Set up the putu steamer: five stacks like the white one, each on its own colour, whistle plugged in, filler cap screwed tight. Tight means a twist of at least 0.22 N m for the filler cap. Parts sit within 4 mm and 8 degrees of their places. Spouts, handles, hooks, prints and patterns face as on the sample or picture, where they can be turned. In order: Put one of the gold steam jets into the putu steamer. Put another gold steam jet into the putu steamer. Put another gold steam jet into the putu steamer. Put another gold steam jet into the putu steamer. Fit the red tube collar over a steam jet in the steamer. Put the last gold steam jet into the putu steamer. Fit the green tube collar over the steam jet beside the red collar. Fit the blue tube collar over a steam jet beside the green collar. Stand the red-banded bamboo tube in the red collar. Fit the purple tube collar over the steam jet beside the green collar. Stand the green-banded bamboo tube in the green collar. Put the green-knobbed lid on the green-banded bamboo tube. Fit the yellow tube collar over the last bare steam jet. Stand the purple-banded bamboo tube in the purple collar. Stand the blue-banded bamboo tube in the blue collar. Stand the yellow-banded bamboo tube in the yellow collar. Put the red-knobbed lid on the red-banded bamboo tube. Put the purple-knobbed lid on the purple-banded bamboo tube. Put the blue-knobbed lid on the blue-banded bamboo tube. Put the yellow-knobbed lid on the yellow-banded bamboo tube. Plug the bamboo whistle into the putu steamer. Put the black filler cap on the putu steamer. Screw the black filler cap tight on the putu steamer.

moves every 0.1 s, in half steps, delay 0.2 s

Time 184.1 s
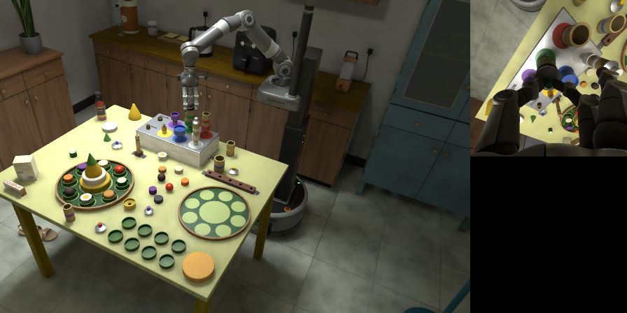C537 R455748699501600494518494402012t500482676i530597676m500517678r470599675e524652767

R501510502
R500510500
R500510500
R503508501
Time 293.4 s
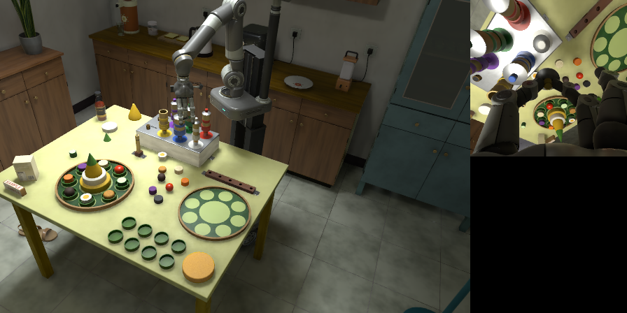C537 R449740655502600494528494404012t500480676i530594676m500515678r470595676e508623722

R422502572
R429510576
R439520571
R450526559
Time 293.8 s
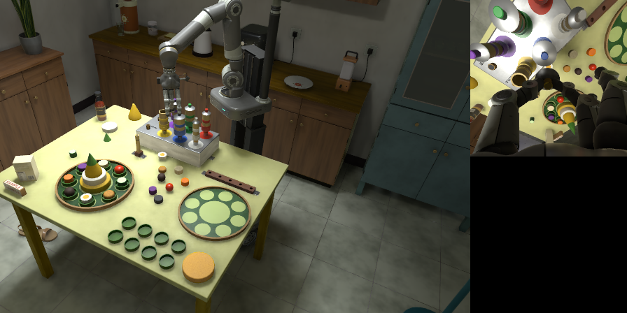C537 R431738671502600493528493404012t500480676i530594676m500515678r470595676e502624724

R468528541
R485528520501498502500
R497518508
R499506503
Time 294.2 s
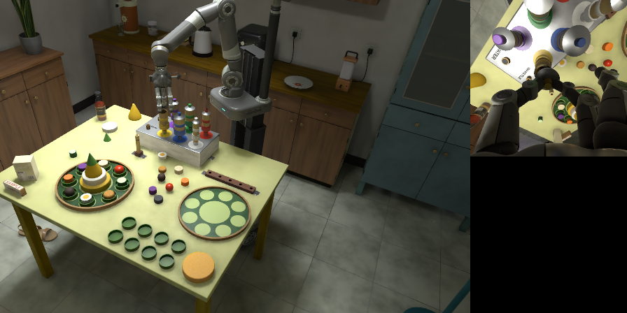C537 R420744684502600493528493404012t500480676i530594676m500515678r470595676e495625725

hold
hold
R502510499
R502518499
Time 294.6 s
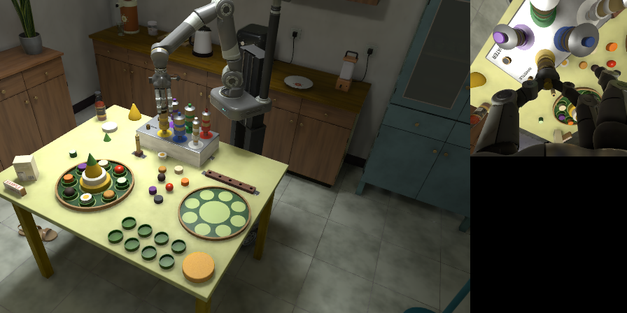C537 R419746685502600494529493404012t500480676i530594676m500515678r470595676e493625725

R500518500
R500514500
R500510500
R500510500
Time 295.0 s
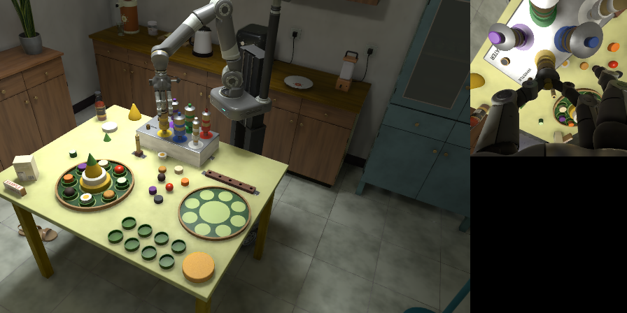C537 R419750685502600494529493404012t500480676i530594676m500515678r470595676e492625725

R501510502
R503510501
hold
hold
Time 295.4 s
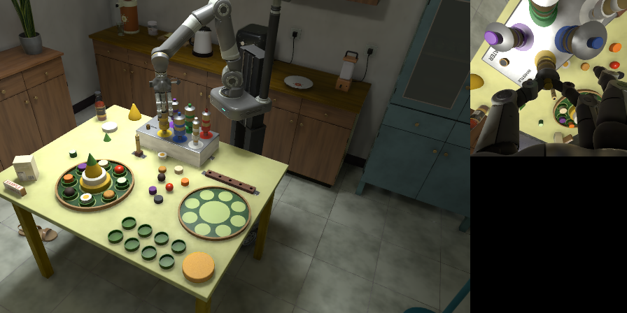C537 R419752685502600494529493404012t500480676i530594676m500515678r470595676e490626725

hold
R500502500t500506498m500491497
R500500500t500502499m500497499
R500498500t500499500m500501500
R500496500t500498500m500502500
R494486496500502500500t500497500m500503500
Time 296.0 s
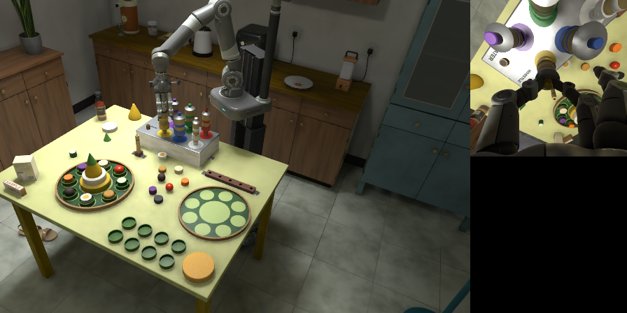C537 R419752685502600494529493404014t500480676i530594676m500516678r470595676e490626725

R485476491t500499500m500499500
R472478482500502500500t500495500i500506498m500506500r500505497
R457486473500504500500t500492500i500518491m500510500r500517491
R442504462502506499500t500493500i500520489r500517490
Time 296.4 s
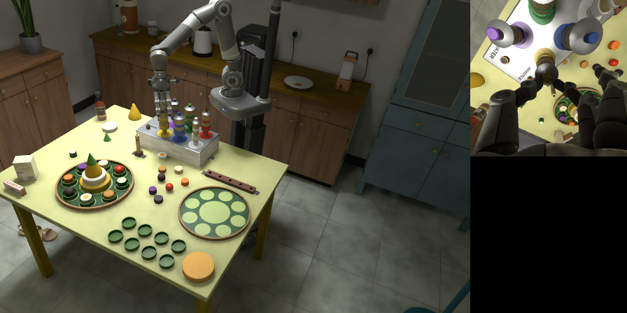C537 R417749684502600494528493404018t500477676i530594676m500518678r470595676e491626725

R431524458500506500500i500518488r500516490e416530493
R430546455500506500500i500514490r500513490
R429562457501506502500i500510492r500511491
R435574457499504503500r500508494
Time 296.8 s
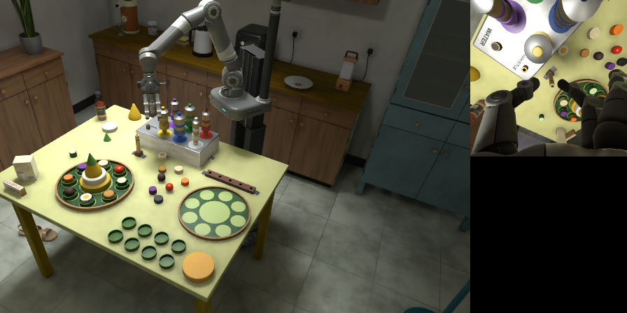C537 R404751675502600494523494403035t500470676i530616664m500528678r470615665e477630724

R441580461499504503500
R451576469499504503500r500502498
R462568478499504503500i500501499
R476552485
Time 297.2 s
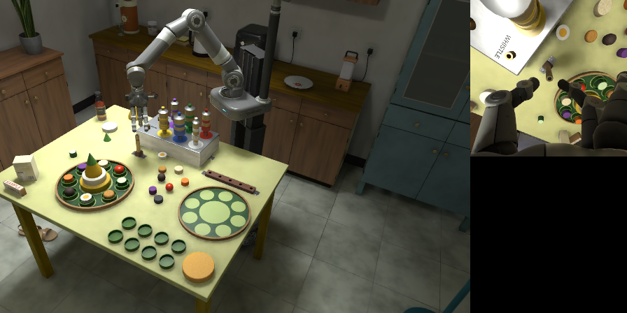C537 R390768666502600495520494402035t500470676i530624658m500528679r470624657e457641718

R488536492
R495516498
R500504500
hold
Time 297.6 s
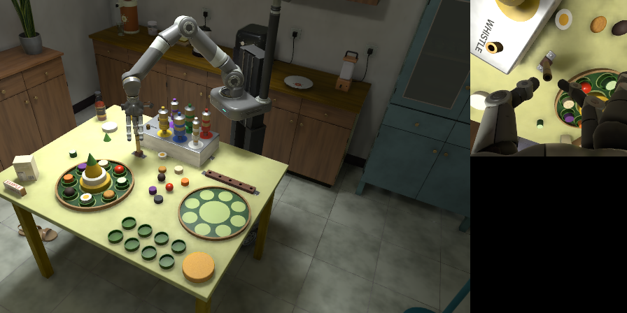C537 R385778663502600495518494402035t500470676i530624657m500528679r470624657e448649714

hold
R500510500
R500522500
R500536500
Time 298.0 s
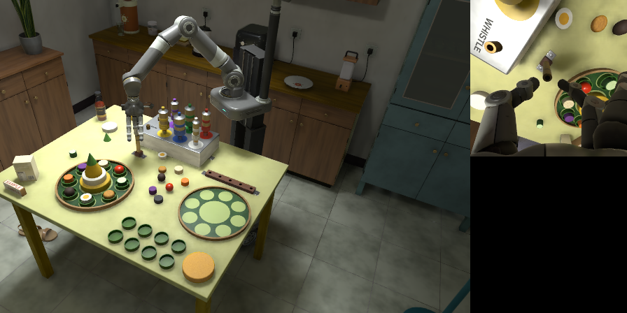C537 R385778663501600494518494402035t500470676i530625657m500528679r470624657e448650714

R501544502t500501500m500498499
R501546502
R500544500t500504500m500495500
R500534500t500505500
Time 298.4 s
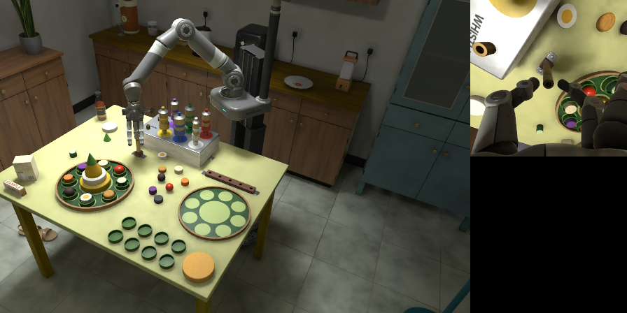C537 R385787663501600494518494402034t500470676i530625657m500528678r470624657e445653713

R500522500t500505500m500496500
R500510500t500505500m500495500
Rt500505500m500495500
Rt500505500m500495500
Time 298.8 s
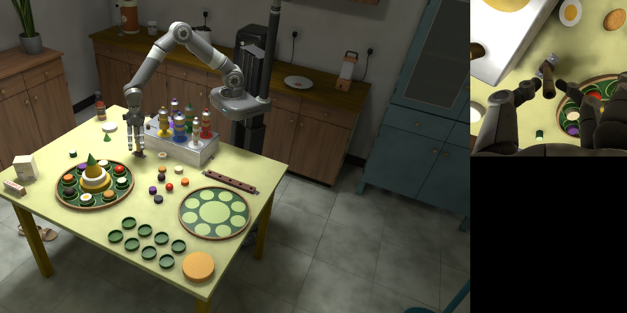C537 R385793663501600494518494402025t500475676i530625657m500523678r470624657e441657712

Rt500502500m500499500
Rt500509497i500497503m500484494r500497503
Rt500519492i500493506m500469485r500495505
Rt500527487i500493506m500459477r500493506
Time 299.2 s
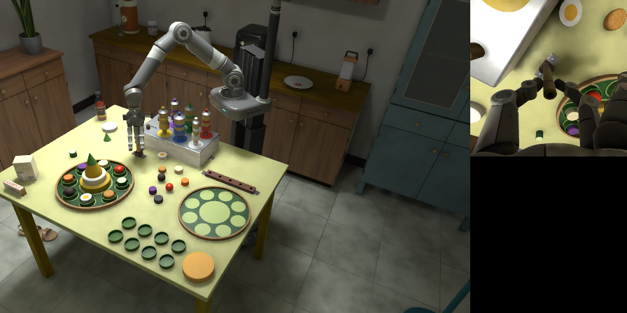C537 R385794663501600494518494402019t500478676i530625657m500520679r470624657e441657712

Ri500492506m500461478r500492506
R500498500t500527487i500492506m500460478r500492506
R500488500i500492506r500492506
R500474500i500492505r500492505
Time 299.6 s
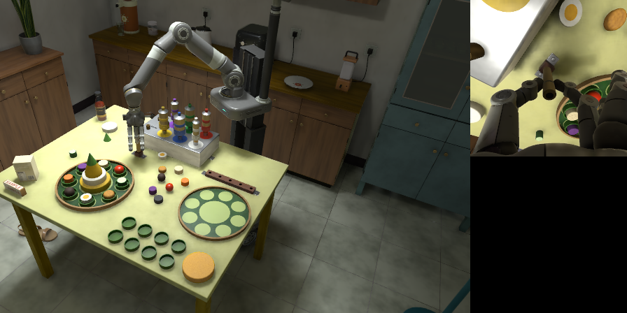C537 R385794663501600494518494402015t500479675i530616664m500518677r470616664e441657712

R501458502500502500500i500492505r500492505
R502444505500504500500i500493504r500492505
R506432519500510500500i500492504r500492505
R510426533500516500500
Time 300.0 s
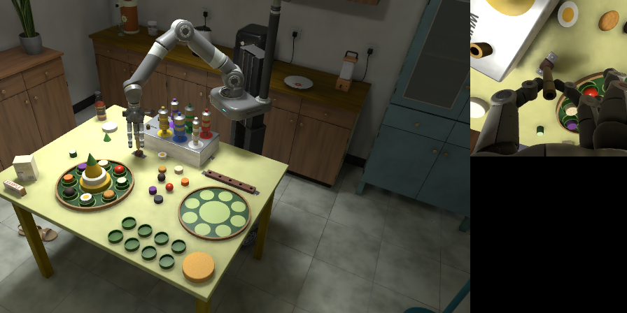C537 R385787664501600494517494402015t500480675i530606671m500518677r470606670e444654713

R514424546499522498500i500494503r500496502
R517424554501526497500i500494503
R518430560502528499500
R519438564502530499500r500498501
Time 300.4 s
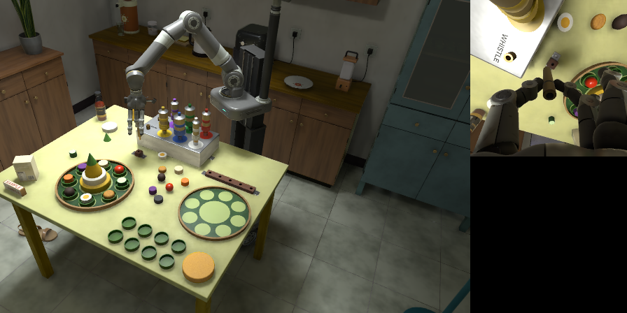C537 R388770672500600494504494400015t500480675i530598675m500518677r470599675e454644718

R519452564502532499500
R518466560499530498500
R514482551499526498500
R512496541502520499500
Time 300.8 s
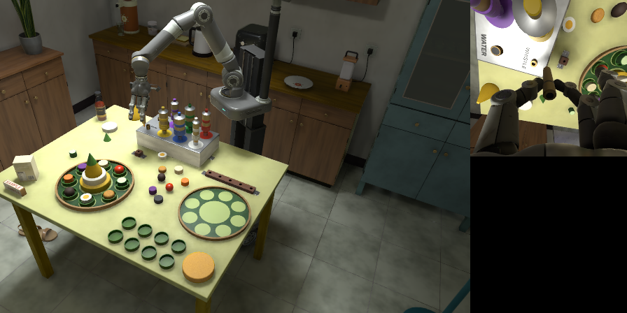C537 R392758686498600494480494402015t500480675i530595676m500518677r470598675e467635723

R508510527502512499500
R504514514502508499500
R501510506
R501504502
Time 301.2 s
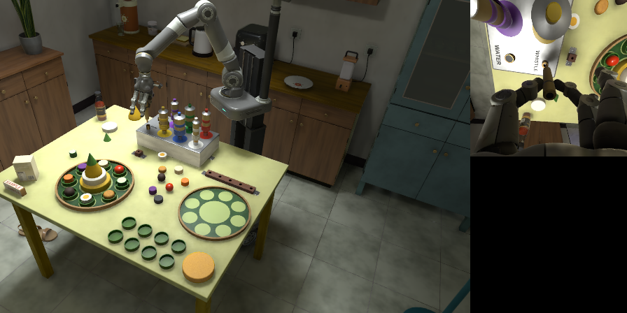C537 R394758693498600495467494406015t500480675i530595676m500518677r470597676e472632725

hold
hold
R500508500
R501518502499500503500
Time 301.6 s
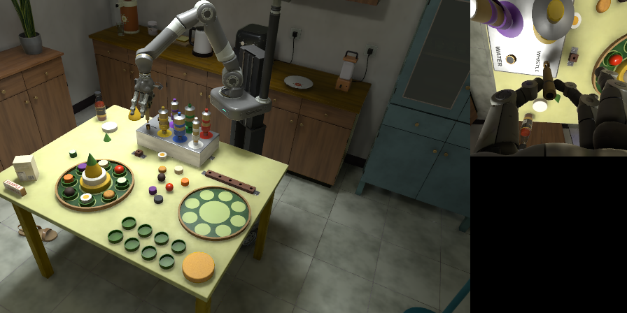C537 R394758694498600495466495406015t500480675i530595676m500518677r470597676e471632725

R501520502
R500514500
R502512499
R502512499
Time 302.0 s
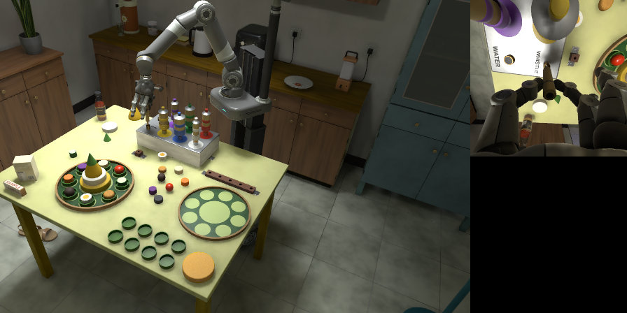C537 R394762694497600495466494406015t500480675i530595676m500518677r470597676e471633725

R500514500
R500514500
R500510500
hold
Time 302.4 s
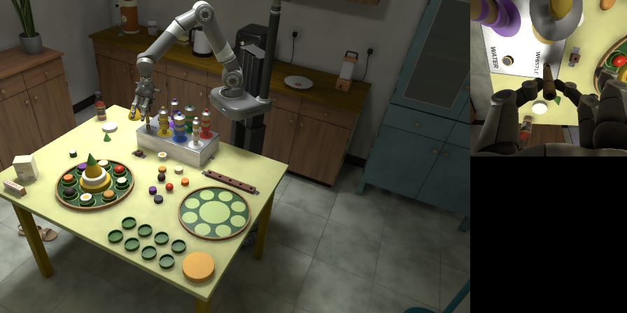C537 R394764694497600495466494406015t500480675i530595676m500518677r470597676e469634725

hold
Rt500520491m500469485
R500500500t500507497m500489496
R500496500t500499500m500501500
R500492500t500498500m500502500
R500472500t500498500m500502500
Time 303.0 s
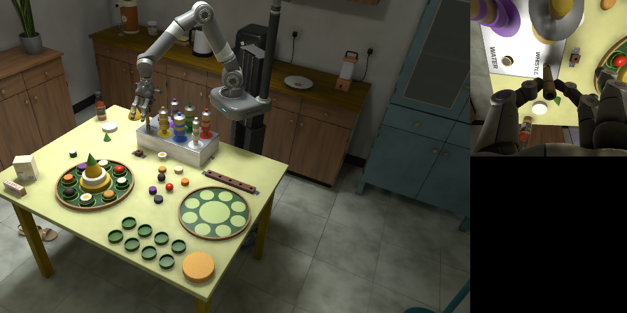C537 R394765694497600495466494406017t500479675i530595676m500519678r470597676e469634725

R501452502
R501444502t500499500
R500446500
R499466498i500502499m500501500r500502499
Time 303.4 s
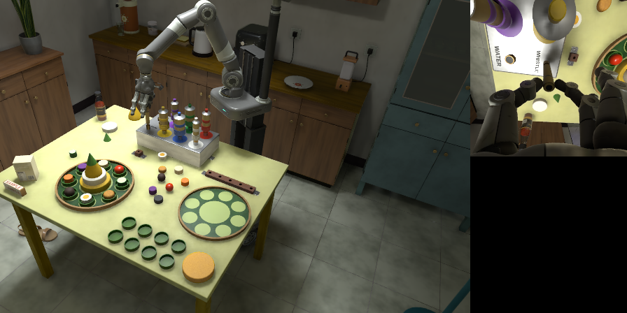C537 R395758694497600495466494406022t500477675i530595676m500521678r470597676e472632725

Ri500516492r500514492
Rt500499500i500520488r500517490
Ri500520487m500501500r500516490
Rt500503500i500515488m500496500r500516487
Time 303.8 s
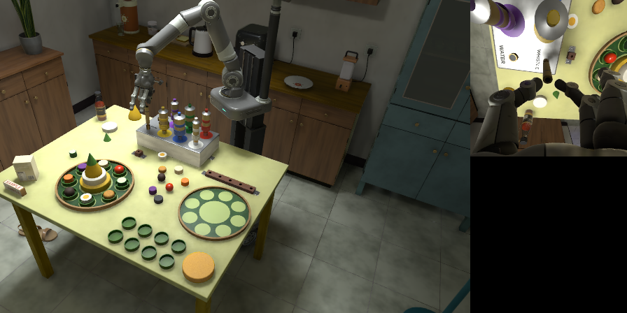C537 R394752694497600495466494406023t500476675i530605672m500522678r470605672e476630726

Rm500495500
R498502501499500498500t500504500
R496504502t500504500i500503497m500495500
Rt500504500m500495500
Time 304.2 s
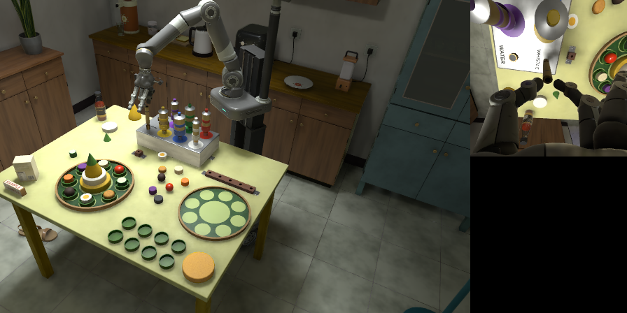C537 R394752694497600495466494406018t500478675i530623659m500519678r470619662e476630725

R496502500t500504501m500495500
Rt500504501m500495500
R497502499t500504500m500495500
R498504501t500505500m500495500
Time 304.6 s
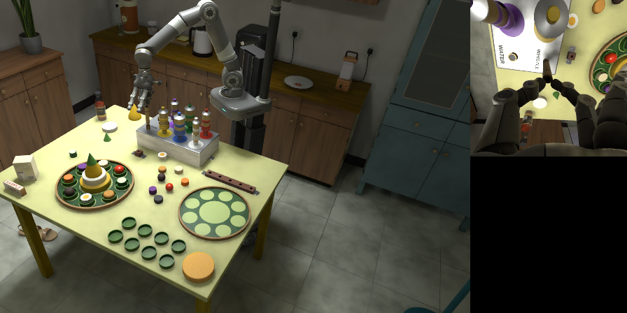C537 R394752694498600494466494406008t500482676i530622660m500513678r470619662e475631726

R500508500t500505500m500495500
R503512501t500505500
R504516500t500504498m500493497
R506518499t500505497i500501499m500490495r500503497
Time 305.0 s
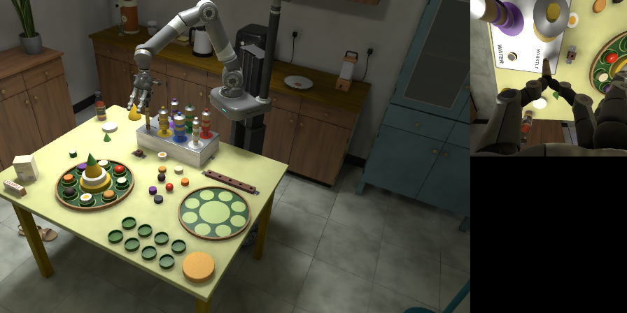C537 R393754694497600494466494406000t500487676i530621660m500509679r470619662e474631726

R504518498i500500499r500502498
R502518499t500506497i500499500m500490495r500502499
R502520499499500498500t500507497m500489495r500502498
R503522501t500508497i500502499m500487494r500501499
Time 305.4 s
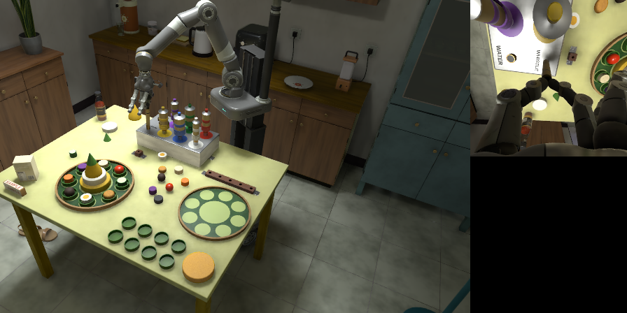C537 R394756694497600494466494406000t500487676i530618662m500509678r470617663e473632725

R503522501i500503498m500485494r500498501
Rt500509497r500495503
Rm500483493r500495504
Rt500510496i500499501m500482492r500495503
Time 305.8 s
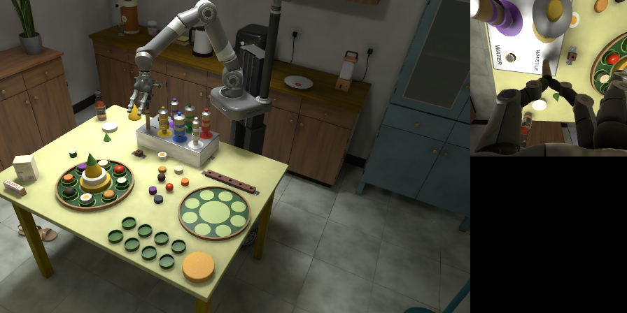C537 R394757694497600494466493406000t500487675i530618663m500510678r470617663e472632725

R504522500t500511496m500481492r500496503
R504526500t500511495i500499501m500479490
R504530500t500512495m500478490r500498502
hold
Rt500513495i500499501m500476489r500497502
Rt500514494m500475488r500499501
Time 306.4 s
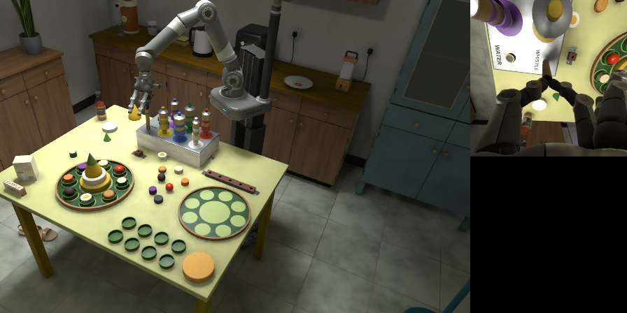C537 R394757694497600494466493406000t500488675i530617664m500510678r470611668e472632725

Rt500515493i500498501m500474487r500499500
R504528500
R504518500t500516493i500498501m500472486r500499500
R504508500t500517492i500495503m500471485r500497502
R504496500t500518492i500493504m500470484r500496502
R504484500t500519491i500493504m500469483r500496502
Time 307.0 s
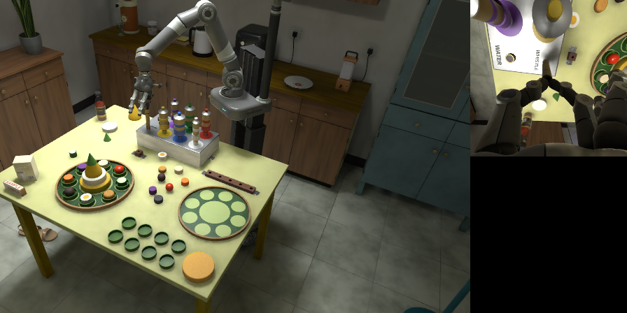C537 R394757694497600494466493406000t500487675i530614666m500510678r470608669e472632726

R504476494500502500500t500517492i500493504m500474486r500497502
R503474483500506500500t500516492i500496503r500499501
R510480463500514500500t500505496i500503498m500487492r500505497
R516488443500520500500t500485501i500514491m500513500r500514491
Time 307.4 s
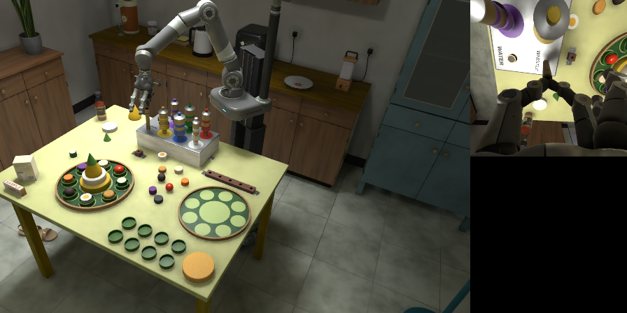C537 R394754694498600494466494406000t500489675i530607670m500506677r470604671e474631725

R522502422500528500500t500476501i500516489m500532501r500516489
R527516409500534500500t500477502i500515489m500533503r500515488
R529526402500536500500t500479501i500509493
R528532400500536500500
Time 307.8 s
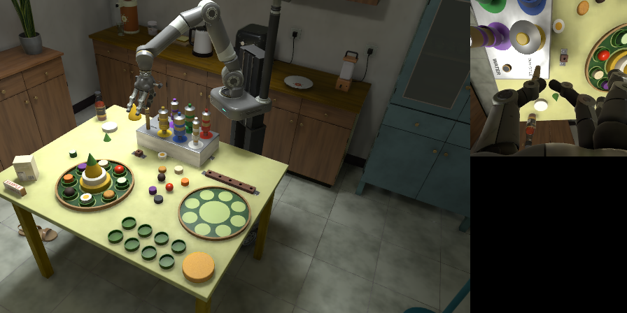C537 R398751682497600494452494413015t500479675i530616664m500517677r470616664e476631721

R527536403500536500500m500503500
R528540405498534501500
R528542405498534501500
R528544406498534501500
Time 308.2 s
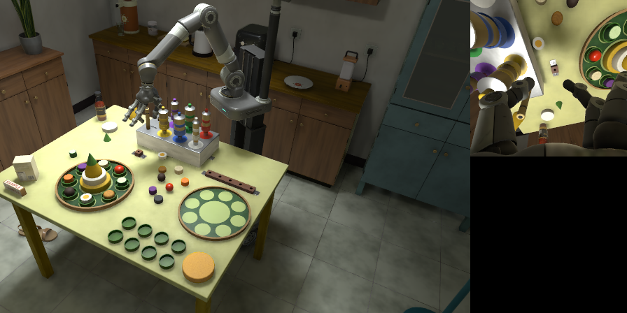C537 R404758660496600496429495430057t500459676i530623658m500539679r470624657e473634711

R527546407498534501500i500502498
R527548407498534501500e481534438
R527548407500534500500
R525548408498534501500
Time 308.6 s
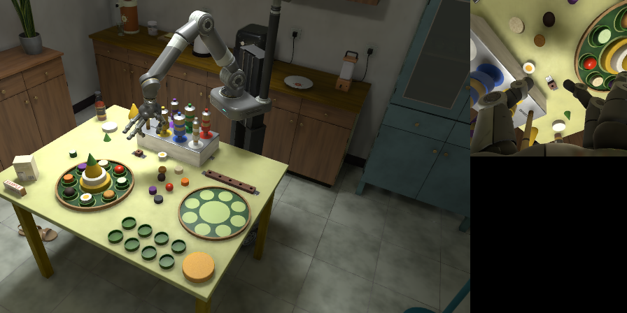C537 R410768639495600497413494451058t500458676i530623658m500540679r470624657e468640698

R527548407498534501500
R527548409498534501500
R527548407499534503500
R525548408499534503500
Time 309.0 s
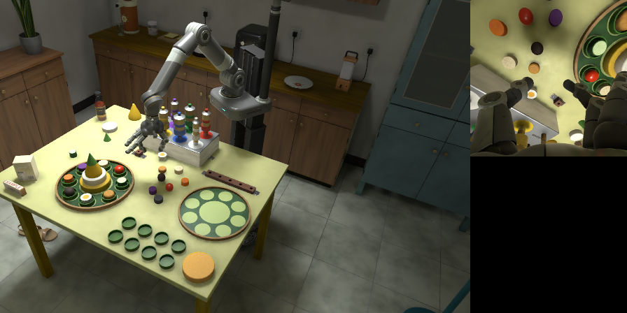C537 R416778618495600499403495476058t500458676i530623659m500540679r470624657e466649682

R527548407498532501500
R526550410498532501500
R524550411498534501500
R526550410498532501500
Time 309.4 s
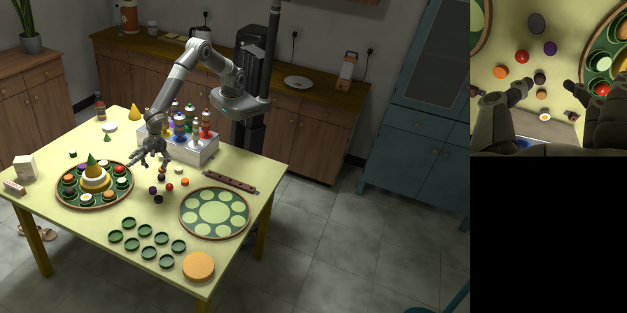C537 R422789597494600501400494502058t500458676i530623659m500540679r470624657e468663665

R523550420498528501500
R517548435498524501500
R509540461498514501500
R504530481498506501500
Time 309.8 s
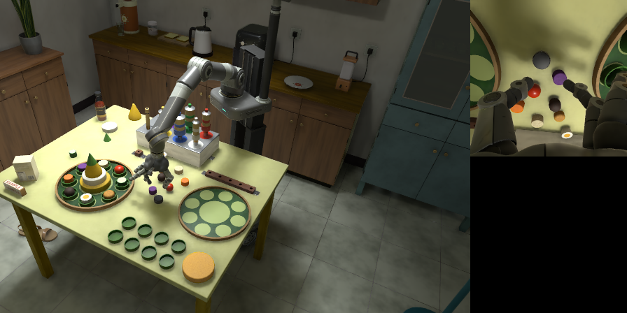C537 R427801578495600502404494526058t500458676i530623659m500540679r470624657e472680651

R499516494
hold
hold
R501498502
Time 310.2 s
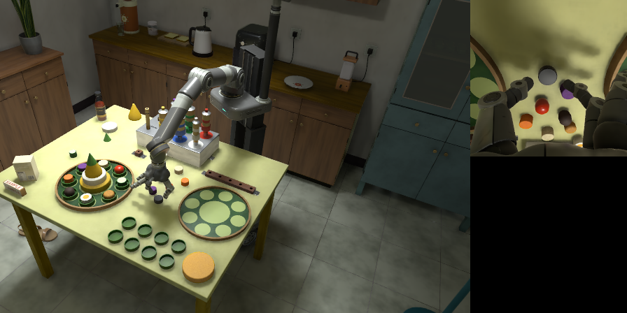C537 R429808572495600502406494533058t500458676i530623659m500540679r470624657e473690646

R501500502
R500510500
R500520500t500501500i500502498m500498500
R500530500i500503497m500499500
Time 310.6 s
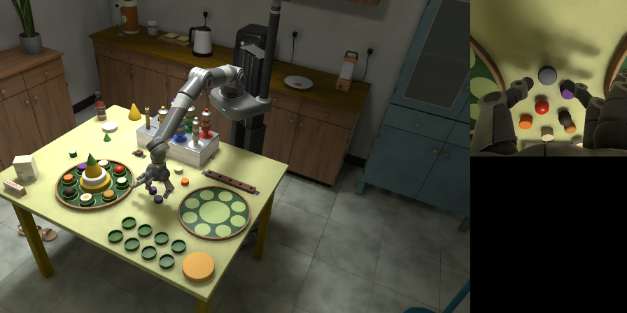C537 R429808572494600502406494533058t500458676i530623659m500540679r470624657e473689646

R499534498t500504500i500502498m500495500
R500530500t500505500m500494500
R500520500t500505500m500494500
R500508500t500505500m500494500
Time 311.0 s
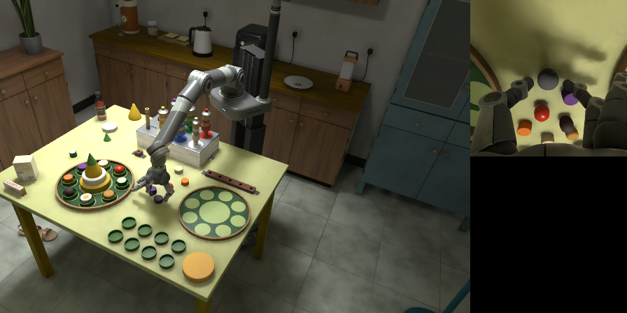C537 R429814572495600502406494533056t500459676i530622659m500538679r470624657e472693645

Rt500506500m500494500
Rt500506500m500494500
Rt500501500m500498500
Rt500505498i500501499m500491497r500499502
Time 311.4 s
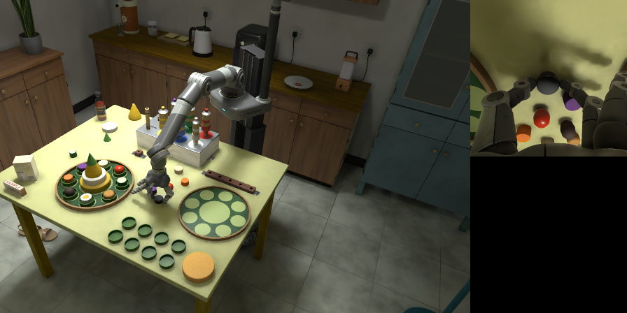C537 R429816572494600502406494533043t500465676i530622660m500531679r470624657e472695645

Rt500510497i500498502m500483494r500496504
Rt500514496i500494505m500478492r500493506
Ri500492506r500493506
R500498500t500514496i500492506r500492506
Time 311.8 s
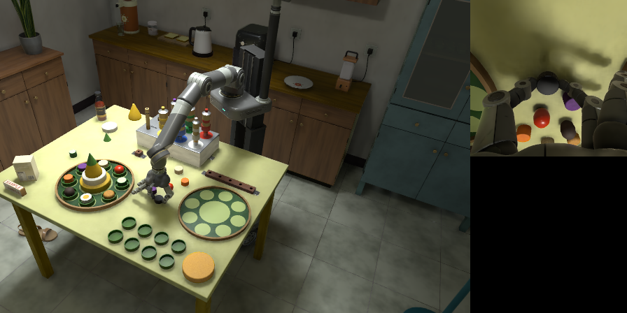C537 R429816572494600502406494533039t500466676i530620661m500528678r470622659e472695645

R500486500i500494504m500480494r500492506
R500468504i500498501r500492506
R497448519500502500500t500514496r500492505
R494432536500504500500i500502498r500492505
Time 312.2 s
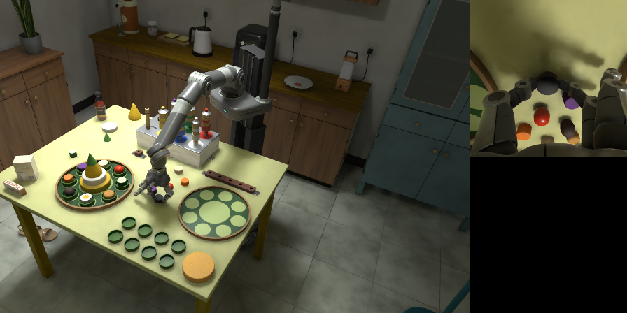C537 R429815572494600502406494533038t500467676i530608670m500528677r470614666e472694645

R492422552500506500500r500492504e498414540
R491416563500506500500r500492504
R490418570502506499500
R490422577502506499500r500493503
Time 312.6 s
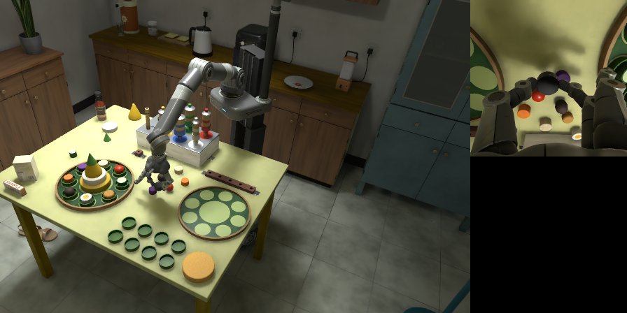C537 R427799581494600501407494536038t500467676i530602674m500528678r470603672e472679651

R489426579502508499500
R487426580502508499500
R486428583502508499500
R487432584502508499500
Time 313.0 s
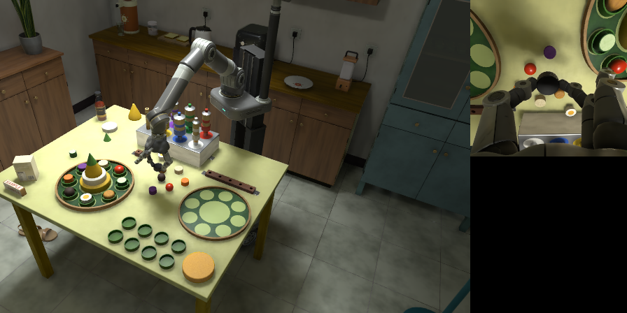C537 R425782597494600501409494541038t500467676i530602674m500528678r470596676e474660663

R486436587502508499500
R485438590502508499500
R486440592504508498500
R486442592504508498500
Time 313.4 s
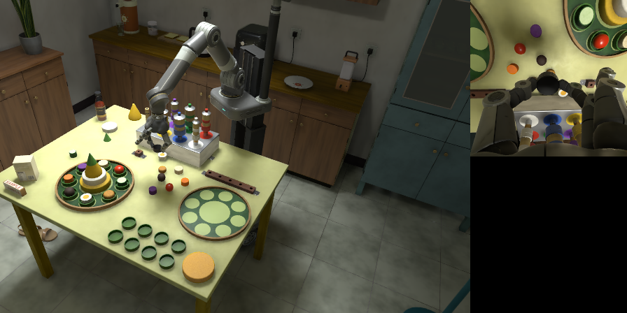C537 R422767616494600501412494547038t500467676i530602674m500528678r470595676e478645678

R487446593502508499500
R486450596502508499500
R484452597502508499500
R484456597502508499500
